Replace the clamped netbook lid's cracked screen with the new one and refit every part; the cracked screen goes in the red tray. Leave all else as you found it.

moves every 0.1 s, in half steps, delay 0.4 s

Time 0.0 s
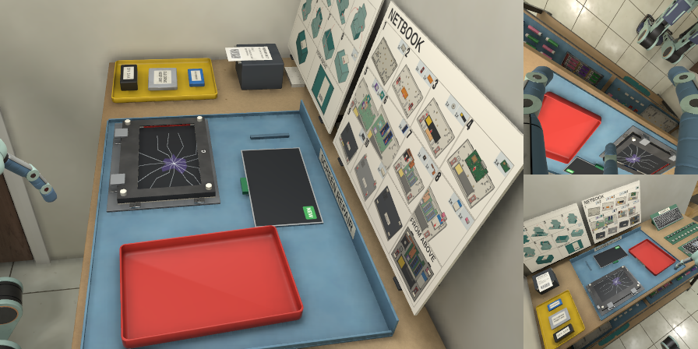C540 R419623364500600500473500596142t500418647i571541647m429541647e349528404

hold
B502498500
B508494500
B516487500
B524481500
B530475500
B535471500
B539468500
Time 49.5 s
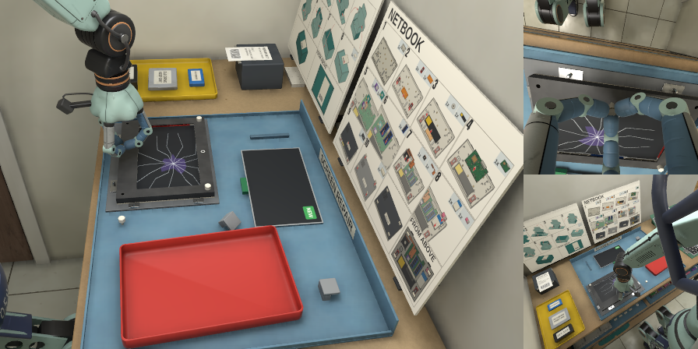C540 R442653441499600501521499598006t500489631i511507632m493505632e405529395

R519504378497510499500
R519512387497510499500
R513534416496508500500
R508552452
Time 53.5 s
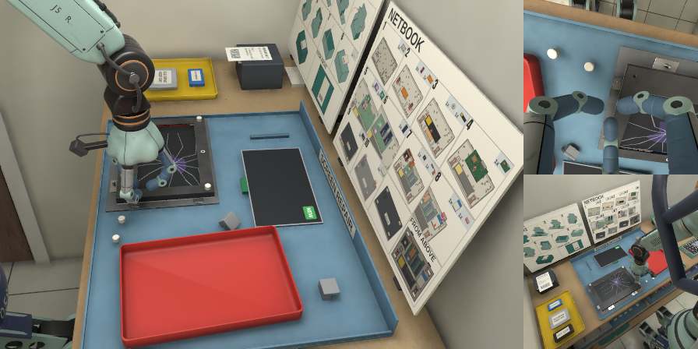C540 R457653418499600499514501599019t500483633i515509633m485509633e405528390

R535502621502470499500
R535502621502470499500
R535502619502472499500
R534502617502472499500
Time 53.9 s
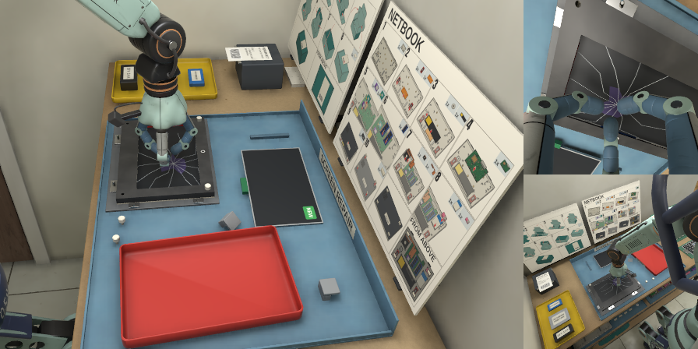C540 R465653445499600499491501600019t500483633i515509633m485509633e416535402

R527512594502478499500
R516530552502486499500
R507530519
R503516505
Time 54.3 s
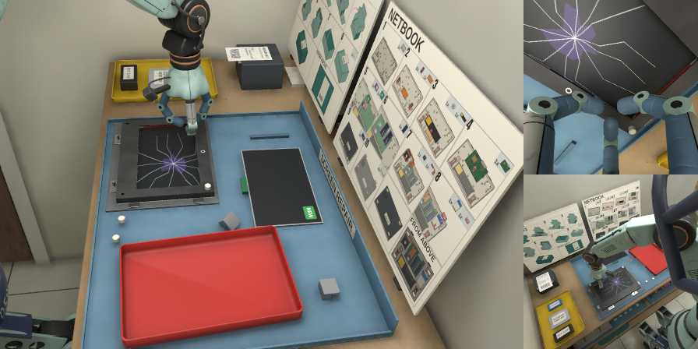C540 R472653471499600499470501595019t500483633i515509633m485509633e424545416

hold
hold
hold
R498512501502500499500t500505500i495497500m505497500
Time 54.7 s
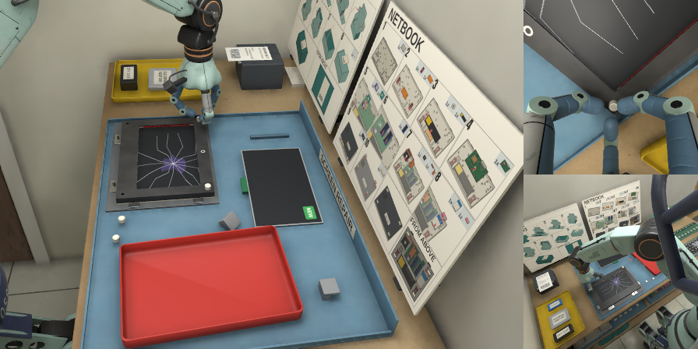C540 R476657484499600499459501591019t500483633i515509633m485509633e429554426

R497522504
R496518502t500505500i495497500
R500512500t500504500i500501500m505497500
R500514500t500499500
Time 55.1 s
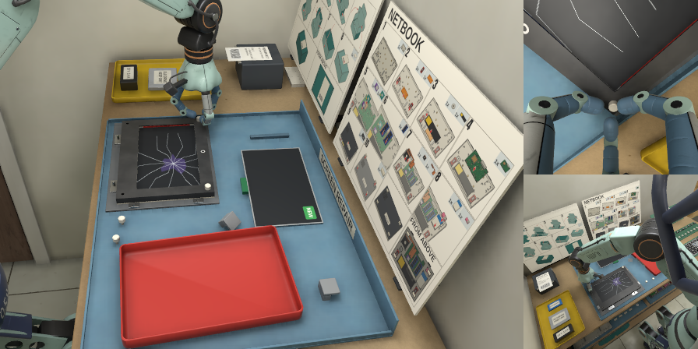C540 R476658484500600500459500591019t500483633i515508633m485509633e429554426

Rt500504498i493496496m506496496
R500512500t500514490i479489483m518489483
Rt500522481i470484469m527485469
R500504500t500524478i469483464m529484464
R500500500
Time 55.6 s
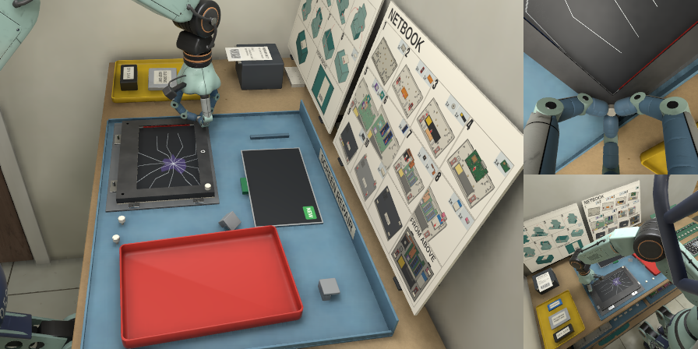C540 R476660485500600500459500591009t500488632i512506632m490506632e429554426

R500496500
R500492500i469482463
R500488500
R500486500
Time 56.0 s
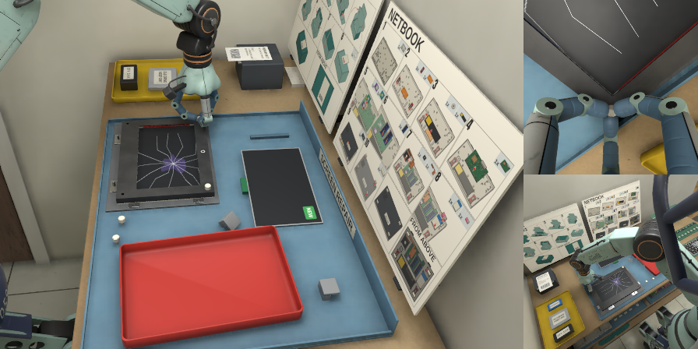C540 R476661485500600500459500591007t500489631i511506631m491505631e429555427

R500486500
R500488500
R500494500
R500498500
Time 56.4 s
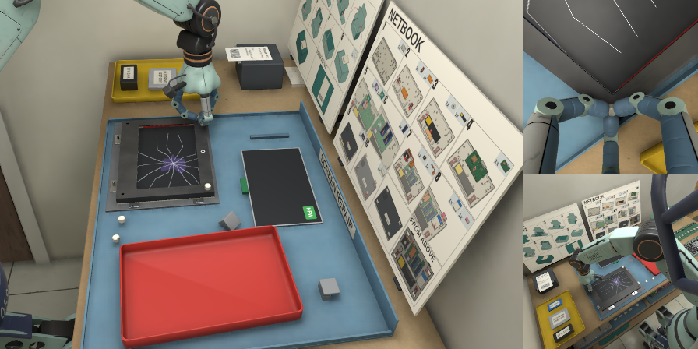C540 R476660485500600500459500591006t500489632i511506632m492505632e429554426

hold
hold
R505484491500502500500
R514468478500504500500
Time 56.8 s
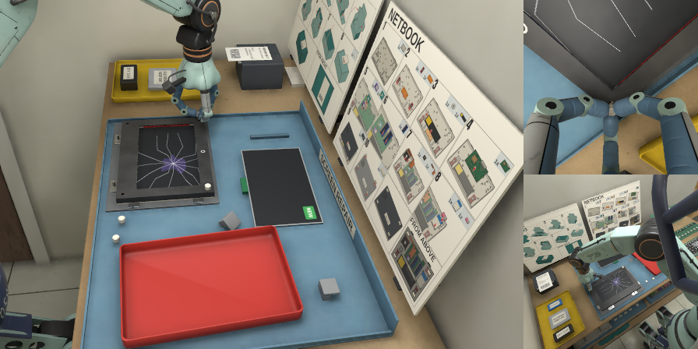C540 R476657485500600500459500591006t500489632i511506632m492505632e428553426

R533474449501512502500
R551492420501520502500
R560500407500524500500
R561500404498526501500
R561500404498526501500i469482461m529484462
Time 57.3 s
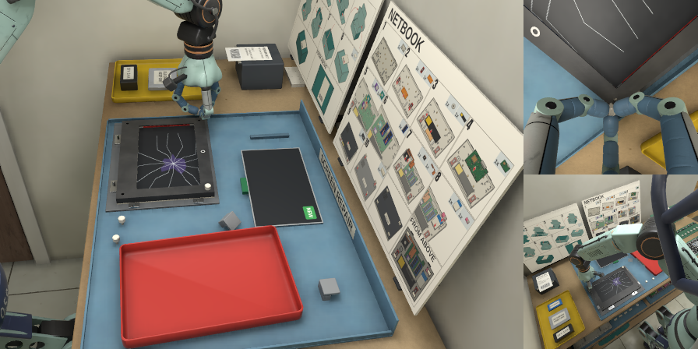C540 R477654483500600500460500592006t500489632i511506632m492505632e428552424

R560500403499524498500
R560500403499524498500
R562500402500526500500
R563502404498526501500
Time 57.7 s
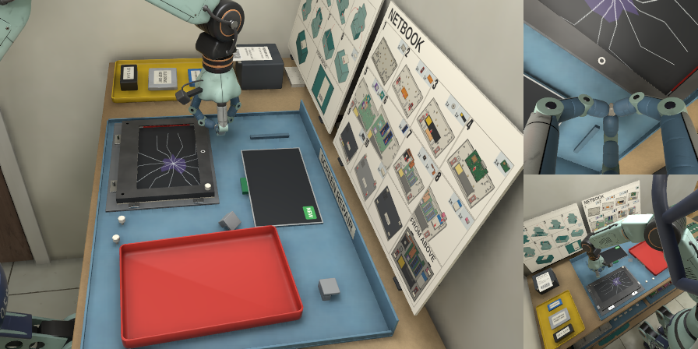C540 R487653467499600501474499596006t500489632i511506632m492505632e431549415

R561502404497524499500
R559500405499524498500
R560500403499526498500
R562500402498526501500
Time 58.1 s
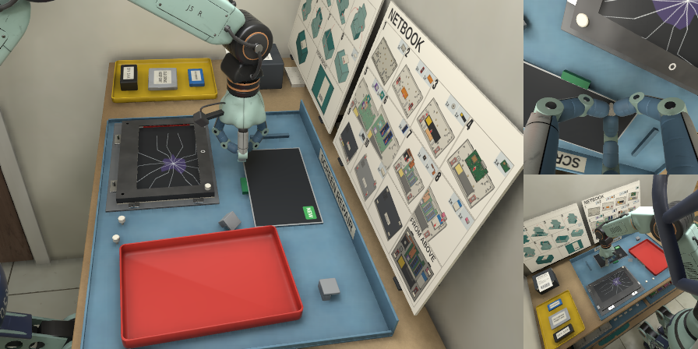C540 R500653446500600501492499600006t500489632i511506632m492505632e435549406

R561502404498524501500
R559508405499524498500
R553518412499522498500
R536536441499516498500
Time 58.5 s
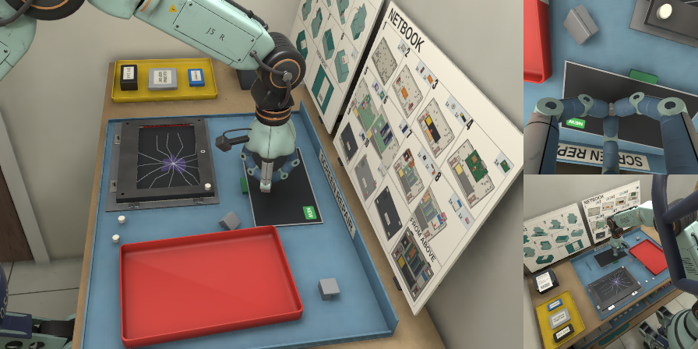C540 R515653422500600501514499599006t500489632i511506632m492505632e441551399

R519548471
R507540492500502500500
R501528497
R500514500
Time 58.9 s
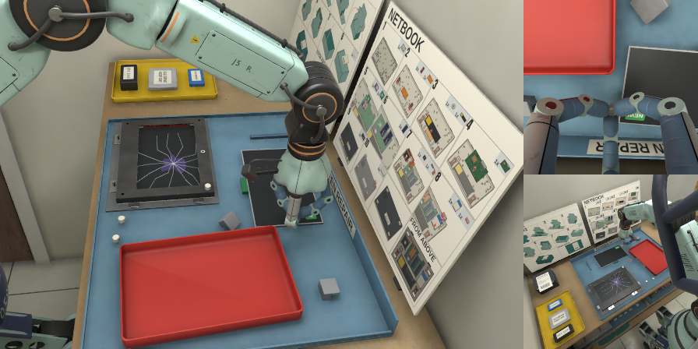C540 R528655402499600501531500595006t500489632i511506632m492505632e449558391

hold
hold
R498506501
R498504501
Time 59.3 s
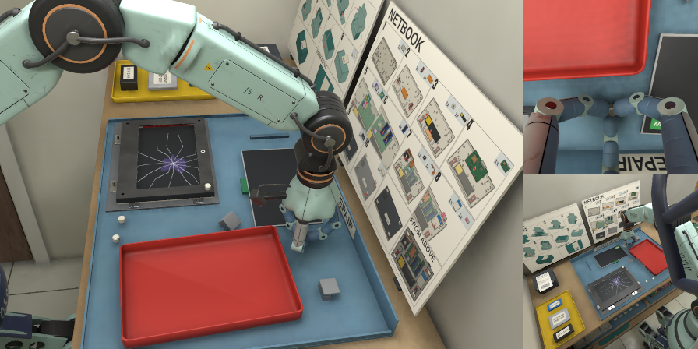C540 R530663398499600501535499594006t500489632i511506632m492505632e453563390

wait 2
Rt500513490i481488483m518490484
Rt500500501i499500500m501500500
Rt500498500i501501500m499501500
Rt500497500i503502500m497502500
Ri502501500
hold
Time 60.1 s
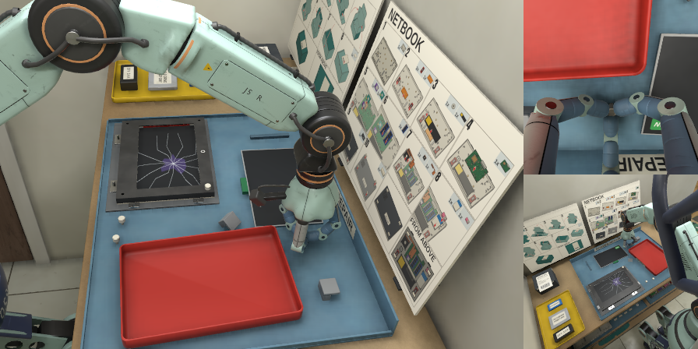C540 R530663398500600501535499594006t500489632i511506632m492505632e453562390

Ri499500500m498501500
R500498500i499500500
hold
hold
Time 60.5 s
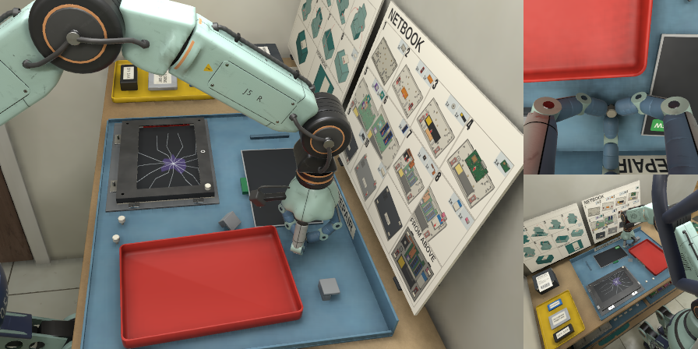C540 R530663398500600501535499594012t500486632i513507632m489506632e453563390

hold
hold
Rt500497500i503501500m497501500
hold
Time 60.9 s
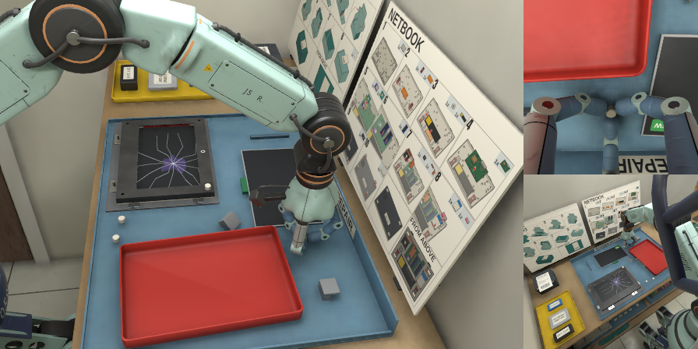C540 R530663398500600501535499594013t500486632i513507632m488507632e453562390

hold
Ri501501500
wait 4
R498488501
R496466502500502500500
R478454515499512498500
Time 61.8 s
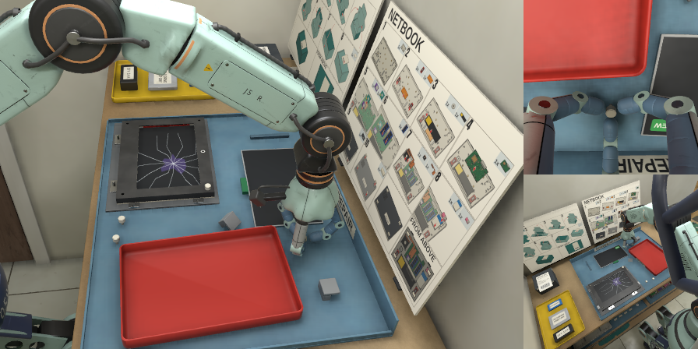C540 R530663398500600501535499594019t500483632i515509632m485508632e453562390

R445458537499528498500
R416470556500542500500
R402486564501550502500
R399496566501552502500
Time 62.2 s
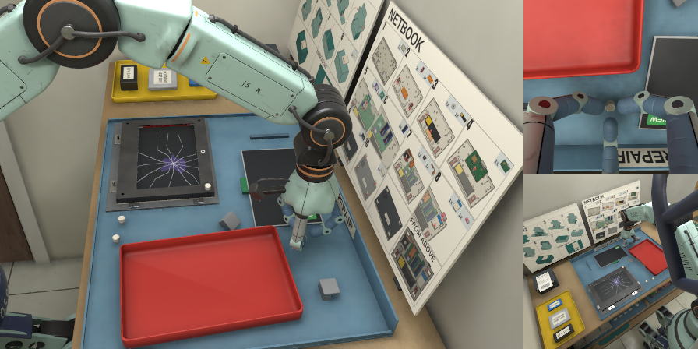C540 R530660398500600501535500594019t500483632i515509632m485508632e452561390

R397500567501552502500
R399500566501552502500
R400500565501552502500
R420510551501540502500
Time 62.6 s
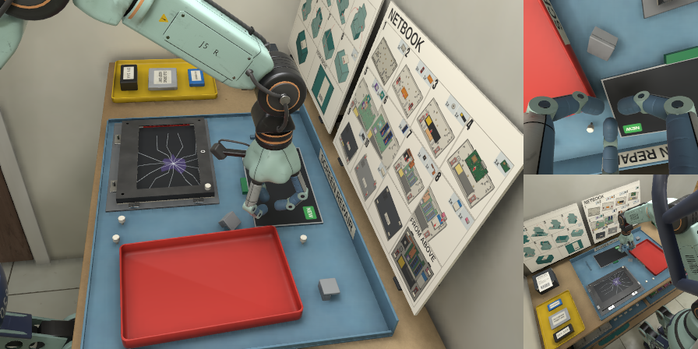C540 R511654410501600500564499577019t500483632i515509632m485508632e440548394

R454526529501524502500
R483530510501510502500
hold
hold
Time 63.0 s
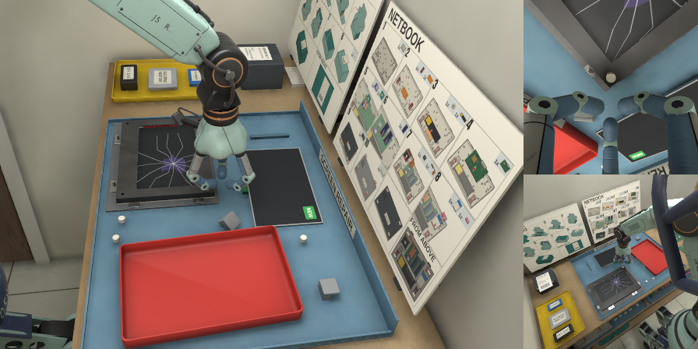C540 R490654424501600500588499548019t500483632i515509632m485508632e427540397

R500500500
hold
R500506500t500505500i496498500m504498500
R499518498
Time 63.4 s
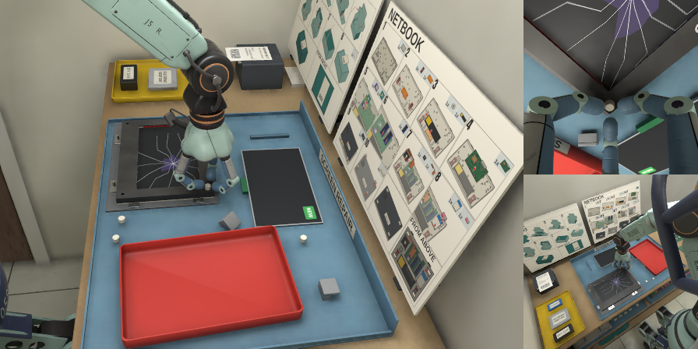C540 R486658427500600500591500541019t500483632i515509632m485508632e426539399

R499522498i496498500m504498500
R499516498t500499501i496497500m504498500
R499512498m504498501
Ri501500501m504498501
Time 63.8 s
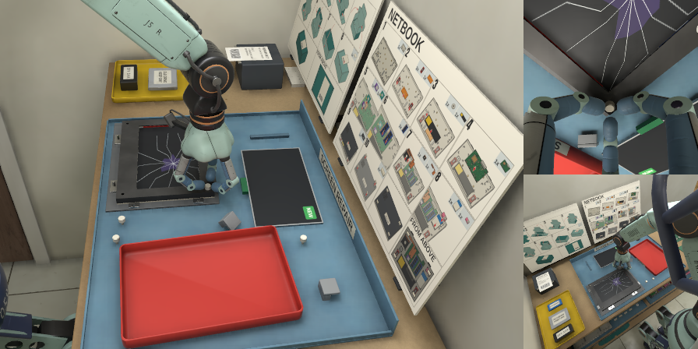C540 R486659427500600500591500542015t500485632i514508633m486508632e426540399

R499512498499500503500m501500501
Rt500509494i487493490m512494490
R499508498t500518486i475487476m522487477
R500502500t500524479i469483464m528484465
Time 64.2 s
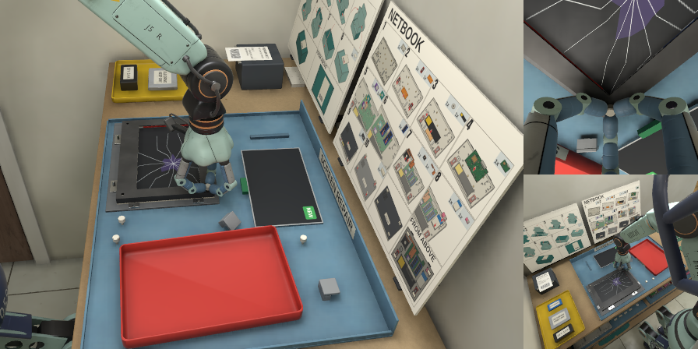C540 R486661427501600500591499542009t500486632i511506632m490505632e427540399

R500496500
R500492500
R500490500m528483464
R500486500t500523478i470482462
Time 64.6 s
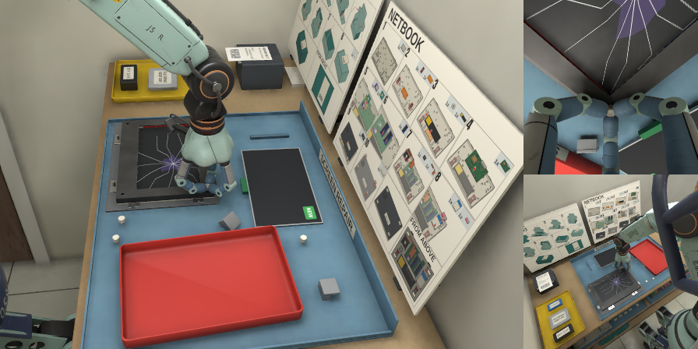C540 R486661426500600500591500542007t500488631i511506631m492505631e427540399

R500484500
R500484500
R500488500
hold
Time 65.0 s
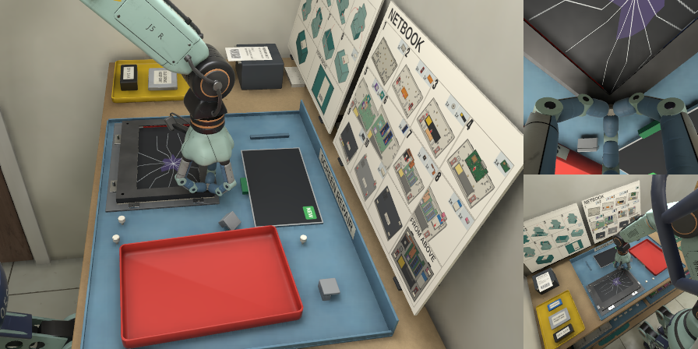C540 R485660426499600500591501542006t500489632i511506632m492505632e427540399

R500500500
hold
hold
R506482495500498500500
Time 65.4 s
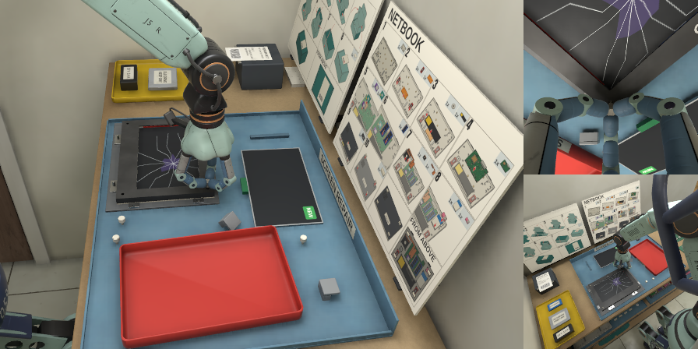C540 R486658426500600500591500542006t500488632i511506632m492505632e426539399

R517468485500492500500
R542476462500480500500
R568492443500468500500
R583500432500462500500
R584500429500460500500
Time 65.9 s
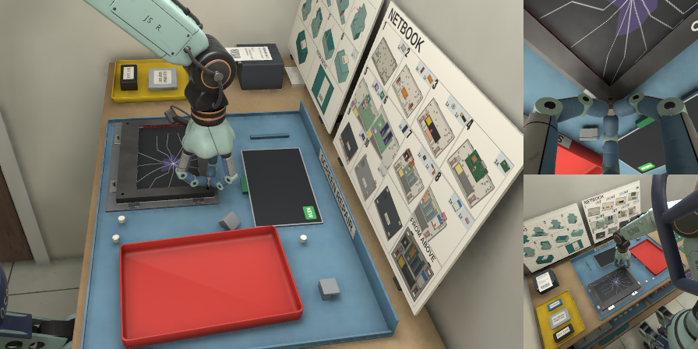C540 R487655426500600500590500543006t500488632i511506632m492505632e425539398

R584500429499460498500
R584502429499460498500
R584502429497460499500
R584502429497460499500
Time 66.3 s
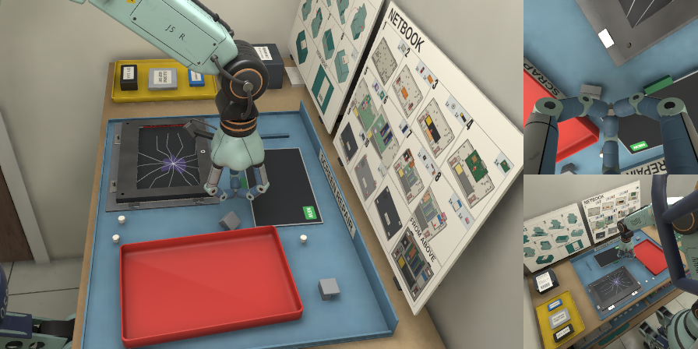C540 R501653413499600501578500563006t500488632i511506632m492505632e431542395

R583510432499460498500
R574522438499464498500
R551536458499476498500
R524546480
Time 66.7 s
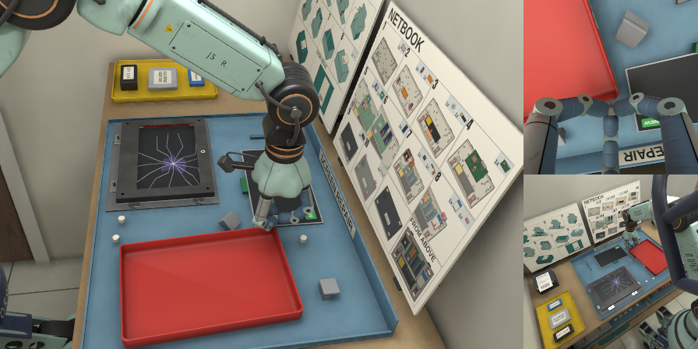C540 R519653398499600500555501583006t500488632i511506632m492505632e442550390

R506540495499496498500
R500526500
R498512501
R498506501
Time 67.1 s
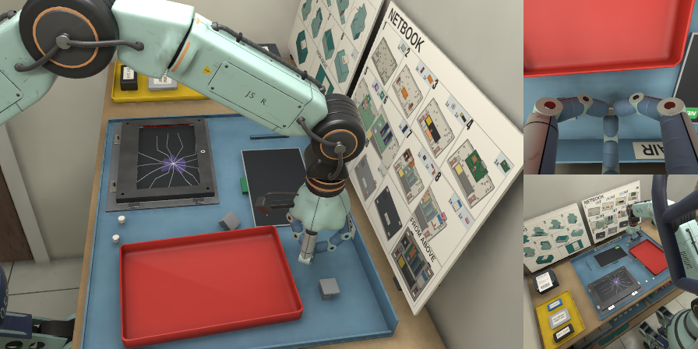C540 R532657387499600500536500593006t500489632i511506632m492505632e453562385

hold
hold
hold
R500504500
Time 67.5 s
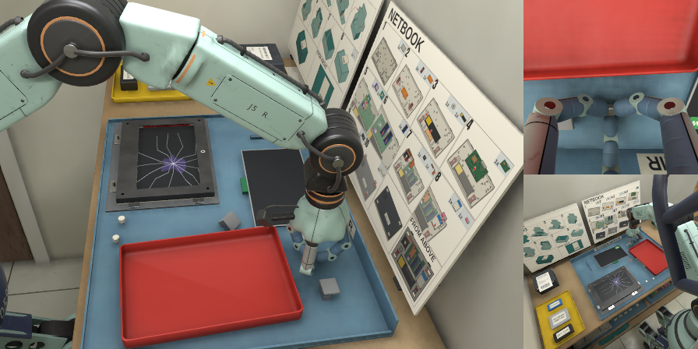C540 R533663386500600500534500594006t500489632i511506632m492505632e455564385

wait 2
R498502501t500513490i481489483m518490484
Rt500499500i499500500m501500500
Rt500498500i501501500m499501500
Rt500497500i502501500m498502500
Ri502501500
hold
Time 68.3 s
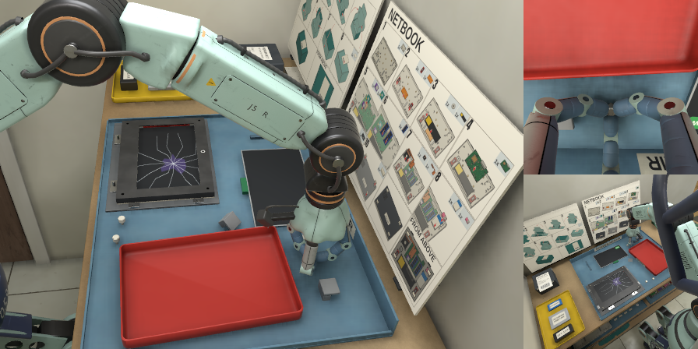C540 R533663386500600500534500594006t500488632i511506632m492505632e455564385

Rm499500500
Rm498501500
hold
Rt500500501
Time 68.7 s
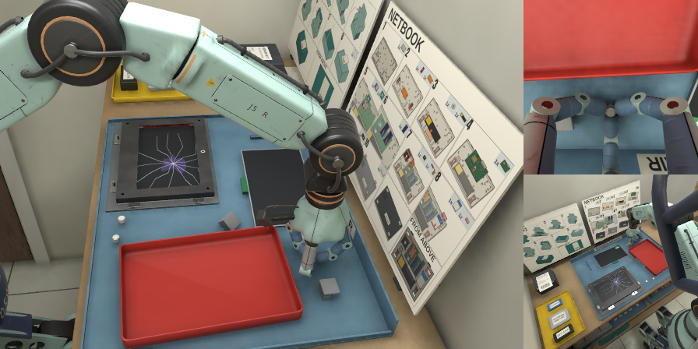C540 R533663386500600500535500594011t500486632i512507633m490506632e455564385

hold
hold
Rt500495500i504503500m495503500
hold
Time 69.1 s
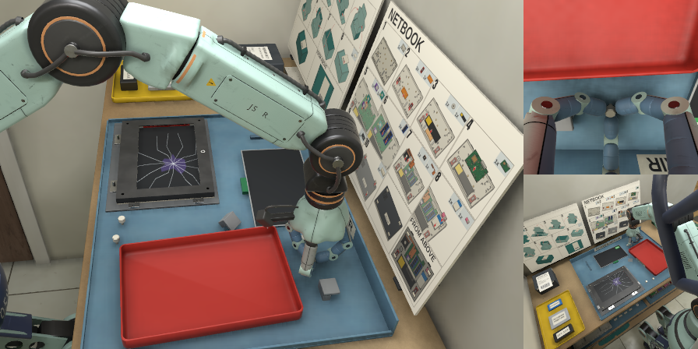C540 R533663386500600500535500594013t500485632i513507633m489507632e455564385

hold
hold
Ri501500500
hold
hold
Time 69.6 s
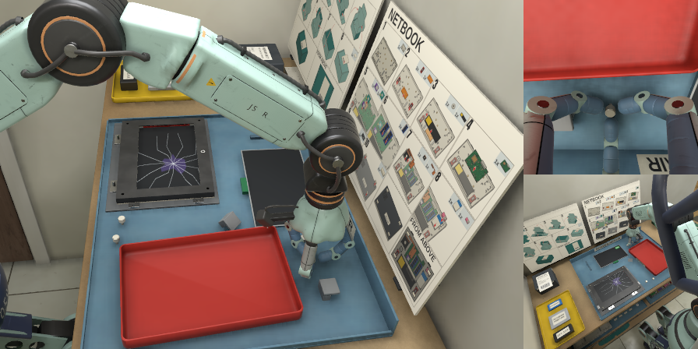C540 R533663386500600500535500594022t500481633i516510633m484510632e455564385

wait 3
R500488500
R500466500
R485448514
R458442538
R453456540
R475478521
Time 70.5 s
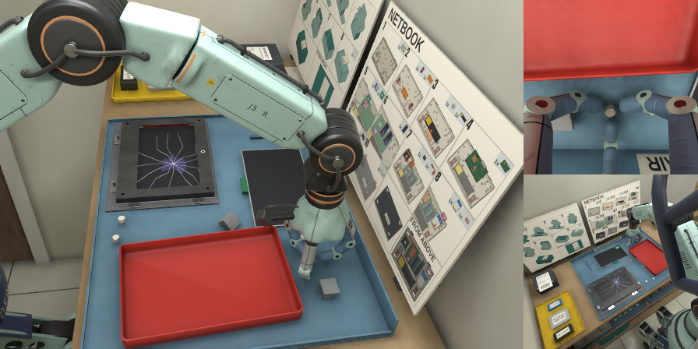C540 R533663386500600500535500594024t500480633i517510633m483510632e454564385

hold
hold
hold
R481500516t500488501i510506500m489506501
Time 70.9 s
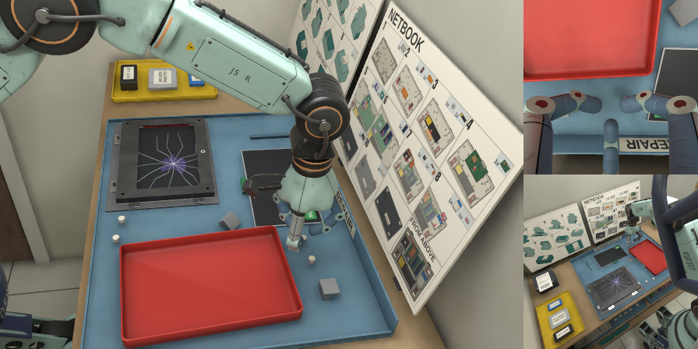C540 R526651392500600500535500594024t500480633i517510633m483510632e447555388

R461502534t500485506i520512513m479512514
R436502557t500471513i528516513m470517514
R418502575t500469512i528516511m472516511
R406502582t500476507m482510503
